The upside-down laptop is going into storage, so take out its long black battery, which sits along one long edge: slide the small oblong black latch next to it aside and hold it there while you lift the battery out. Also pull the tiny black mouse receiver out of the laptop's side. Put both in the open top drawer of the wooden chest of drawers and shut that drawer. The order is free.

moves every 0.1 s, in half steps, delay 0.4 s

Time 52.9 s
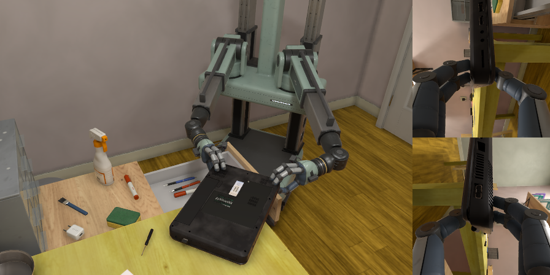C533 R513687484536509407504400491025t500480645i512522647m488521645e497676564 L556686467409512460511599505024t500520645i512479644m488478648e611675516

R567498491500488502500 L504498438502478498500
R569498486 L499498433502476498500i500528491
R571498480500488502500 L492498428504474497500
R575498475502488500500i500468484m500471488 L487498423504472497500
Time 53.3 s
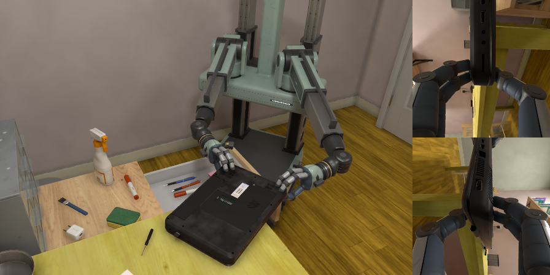C533 R520687483539510408503400491025t500480645i512522647m488521645e502676563 L559686459413511453510599505024t500521645i512480643m488479647e612675512

R576498471502488500500 L483498424504472497500
R569498470 L482498430504474497500
R557498470500492502500 L480498441504478497500i500527492m500529486
R544498477500492502500 L483498456
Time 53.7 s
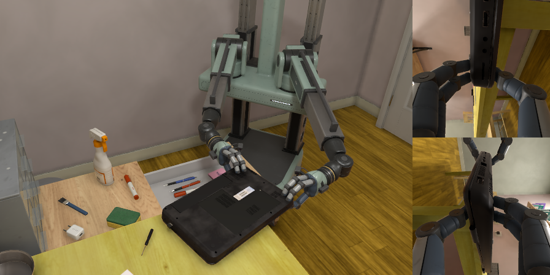C533 R529687481542509410504400491025t500480645i512522647m488521645e508676560 L562686448418510443509599506024t500521645i512480643m488480647e611676508

L485498475t500460475i500526493
hold
hold
hold
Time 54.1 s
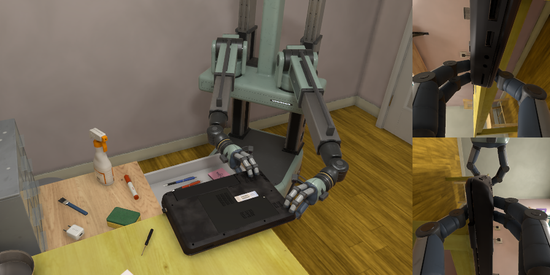C533 R539687476545510411504400491025t500480645i512522647m488521645e514676554 L561686437426510433507600507024t500521645i512480642m488480647e606676502

Lt500468483i500519496m500523490
Lt500488496i500507500m500508498
Lt500501500i500499500m500499500
Lt500503500i500497501m500497500
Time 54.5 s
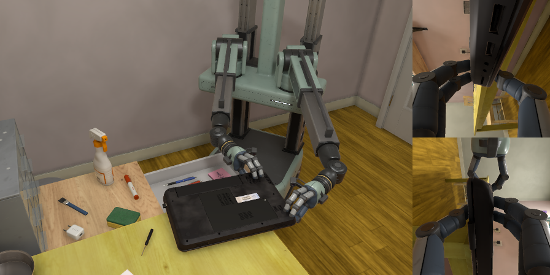C533 R541687474546510412505400492025t500480645i512522647m488521645e516676552 L560686434428510431507600507024t500521645i512480642m488480647e604676500

L491500498503496495500t500504500i500495501m500495500
Lt500517500i500481503m500481499
Lt500520499i500473502m500477498
Lt500515499i500477502m500484499
Rm500472490 L500496502i500493501m500494500
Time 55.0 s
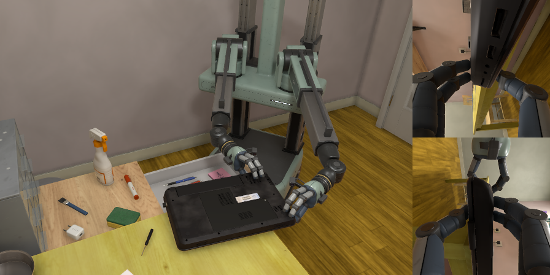C533 R542687474547510412505400492025t500480645i512522647m488521645e516676552 L560686434428511431508599508028t500524646i512478643m488478648e604675500

Lt500501500i500503501
hold
Li500504500
hold
